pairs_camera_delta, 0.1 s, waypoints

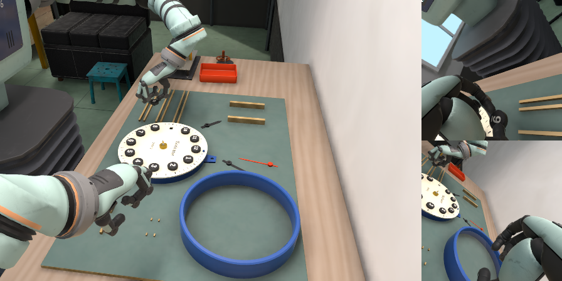R -105 94 449, 16 61 77, 55 -70 44, 17, tips 14 18 90, 14 60 92, 5 37 62. L -150 -100 871, -4 81 59, 84 -29 46, 10, tips 15 -23 91, 16 -53 92, 5 -37 54. Base. Camera 520, 3 -80 -60

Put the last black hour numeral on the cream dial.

R: position x=+0 y=+0 z=+0 grip=-1 thumb thumb_x=-1 thumb_y=+0 thumb_z=+0 index index_x=+0 index_y=+1 index_z=+0 middle middle_x=+0 middle_y=-1 middle_z=-1 | L: position x=+13 y=+11 z=-13 rotation rx=-0.1 ry=+19.6 rz=+14.8 grip=-10 thumb thumb_x=+1 thumb_y=-11 thumb_z=-5 index index_x=+1 index_y=+10 index_z=-5 middle middle_x=+0 middle_y=+0 middle_z=+0 | base forward=+0 left=+0 turn_left=-0.1
